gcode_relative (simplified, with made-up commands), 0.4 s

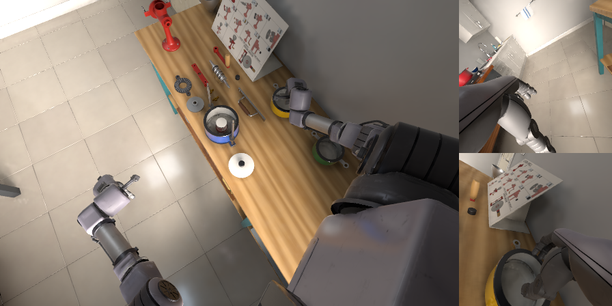R 288 -681 95, 6 -14 -99, 38 -91 15, 58, tips 15 10 124, 24 83 125, 5 83 125, -11 40 66, -27 38 59. L 621 46 123, 0 0 -100, -100 0 0, 96, tips 15 12 123, 26 -105 124, 5 -106 125, -16 -106 122, -40 -102 103. Base. Camera 189 -45 971, 18 -28 -94, -84 -54 0

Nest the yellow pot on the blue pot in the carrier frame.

T1 G91 G1 X-1.0 Y-1.4 Z0.0 A0.1 B0.1 C-0.9 S58.4
